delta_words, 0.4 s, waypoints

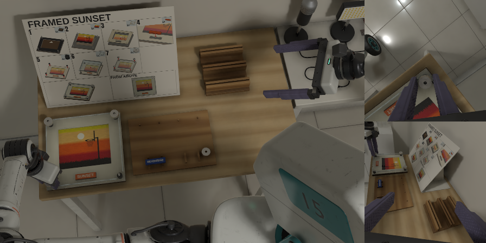R 239 1065 585, -81 54 22, 27 0 96, 128. L -383 1287 348, 0 100 0, -92 0 39, 32. Base. Camera 2131, 0 92 38, 100 0 0

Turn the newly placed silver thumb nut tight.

R right 1 tipaway 0 L up 1 cw 1 close 12 B500500500
